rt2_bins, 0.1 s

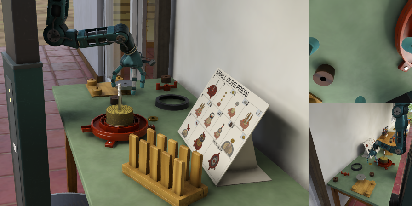R 308 -92 122, -9 -2 -100, -96 -28 9, 128, tips 0 -72 152, 63 36 153, -63 36 152. Base. Camera -460 -1731 723, 45 82 -35, 88 -47 3

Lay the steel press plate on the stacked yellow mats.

0 135 146 126 129 127 136 34 128 128 128 128 128 128 128 128 128 128 128 128
